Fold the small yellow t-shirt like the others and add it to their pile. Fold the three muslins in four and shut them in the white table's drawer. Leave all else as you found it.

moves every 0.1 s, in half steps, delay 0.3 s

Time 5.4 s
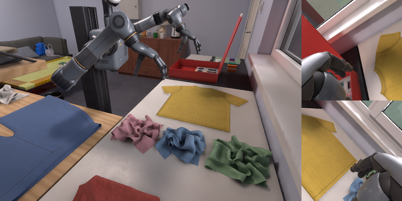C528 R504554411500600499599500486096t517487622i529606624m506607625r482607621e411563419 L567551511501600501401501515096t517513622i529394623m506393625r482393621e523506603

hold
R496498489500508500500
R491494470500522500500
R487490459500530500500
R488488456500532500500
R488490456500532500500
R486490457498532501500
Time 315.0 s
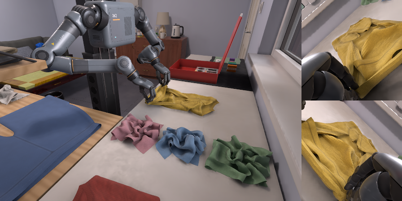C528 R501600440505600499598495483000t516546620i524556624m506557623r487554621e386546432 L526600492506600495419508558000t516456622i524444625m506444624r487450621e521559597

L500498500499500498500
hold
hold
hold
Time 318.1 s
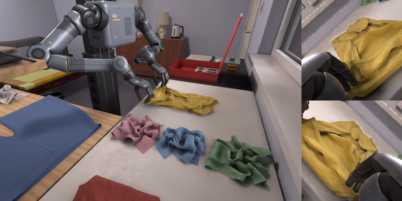C528 R496599442505600499598495483026t517526624i525568625m506568625r486568621e380542434 L520600494507600495419509558026t517474624i525432625m506432624r485431621e519560599

R500470500500496504500 L499470498502502503500
R506466499500496504500 L504464495502502503500
R509466499 L504466495504502502500
R509472499499498503500e504536523 L501474497
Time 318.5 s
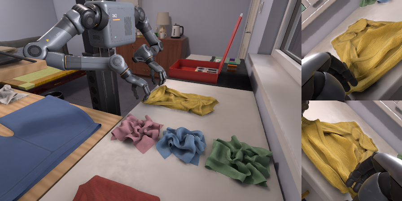C528 R493596443504600499599496484026t517526624i525568625m506568625r486568621e379539432 L518597495506600495419508559026t517474624i525432625m506432624r485431621e519560599

R504480500e500582570 L502482499501502502500
R504484500e508606607 L502484499
R508482498e531618640 L502486499501502502500
R505484497499498503500t500501500i500499500m500499500r500499500e555610658 L503486498t500499500i500501500m500501500r500502500
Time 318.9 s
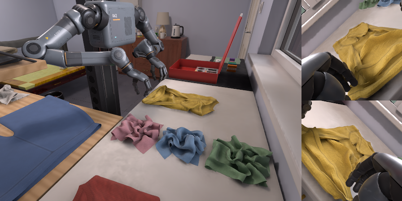C528 R495590443502600499599498486026t517526624i525568625m506568625r486568621e380546438 L518591494504600497420505560026t517474624i525432625m506432624r485431621e521560597

R520490498e568572594 L518486487501504502500t500496499
R543492498499496503500t500502500i500498500m500498500r500498500e569536510 L533488473502506503500t500498500
R557492494499494503500t500505499r500498500e568520469 L539490465504506502500t500496499i500502500r500502500
R558492491499496503500t500502500m500498500 L543490463504506502500t501489497i500506498m500503499r500502500
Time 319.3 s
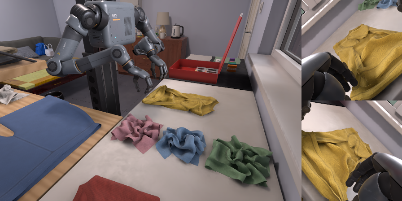C528 R495587443501600501599499487025t517526624i525568625m506567625r486568621e390567464 L519588494503600497421504561025t517474624i525432625m506432624r486432621e522559595

R557490494499496503500t500504499i500498499r500498500 L542488465502506503500t500499500i500503500m500503500r500502500
R556490496499496503500t501510498i500494499m500497499r500497500 L541488468502508503500t501494499i500504499m500502500r500502500e527486475
R556490496501496502500t500501500i500497500m500498500 L541488468502508503500t500505502i500498501m500500501r500502500e528484474
R554492496501494502500t501506498i500497499m500497499 L540488469502506503500t500500501i500501500m500501500e522486475
